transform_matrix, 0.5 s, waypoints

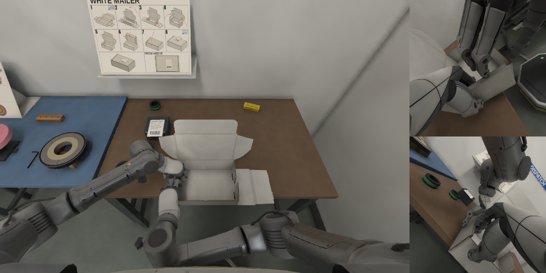R 378 117 89, 44 -16 -89, 90 17 41, 60, tips 12 13 134, 25 89 135, 7 89 135, -11 89 131. L 470 130 29, 0 6 -100, -5 100 6, 4, tips 18 -43 131, 25 -63 134, 7 -65 133, -11 -66 130. Base. Head 0 52. Camera 128 1 780, 62 0 -78, 0 -100 0
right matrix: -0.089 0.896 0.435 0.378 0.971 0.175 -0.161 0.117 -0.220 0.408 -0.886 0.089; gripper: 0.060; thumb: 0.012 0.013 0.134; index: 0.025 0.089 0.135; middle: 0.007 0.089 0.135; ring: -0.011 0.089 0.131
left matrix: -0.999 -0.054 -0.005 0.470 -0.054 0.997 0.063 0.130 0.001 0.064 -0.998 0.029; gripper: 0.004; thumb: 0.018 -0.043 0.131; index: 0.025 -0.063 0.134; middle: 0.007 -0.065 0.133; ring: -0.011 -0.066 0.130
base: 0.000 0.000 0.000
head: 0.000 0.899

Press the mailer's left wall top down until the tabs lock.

right matrix: -0.073 0.899 0.431 0.385 0.973 0.160 -0.168 0.111 -0.220 0.407 -0.886 0.080; thumb: 0.012 0.012 0.133; index: 0.025 0.089 0.136; ring: -0.011 0.090 0.131
left matrix: -0.999 -0.054 -0.007 0.469 -0.055 0.996 0.071 0.133 0.004 0.072 -0.997 0.023; gripper: 0.000; thumb: 0.011 -0.051 0.128; index: 0.024 -0.057 0.132; middle: 0.007 -0.063 0.132; ring: -0.011 -0.065 0.130
head: -0.001 0.899
